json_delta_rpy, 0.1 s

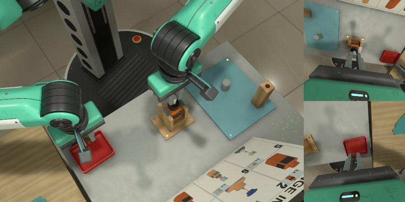R 365 -401 99, 0 1 -100, -26 -97 -1, 14. L 471 -196 149, 0 -1 -100, -25 -97 1, 14. Camera 681 -474 856, -31 30 -90, 76 65 -4

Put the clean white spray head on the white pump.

{"right": {"grip": 0.00}, "left": {"position": {"x": -0.3, "y": 0.2, "z": -2.5}, "grip": 0.00}}
